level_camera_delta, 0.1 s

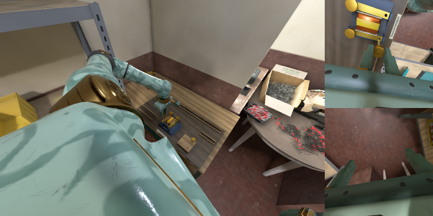R 395 461 -64, 1 100 0, -51 1 86, 110. L 7 565 464, 0 100 0, -68 0 -74, 23. Base. Head 60 48. Camera 1547, 0 74 67, 100 0 0

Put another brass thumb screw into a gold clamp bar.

R500500500 L500502498500500500477 B500500500 E499500
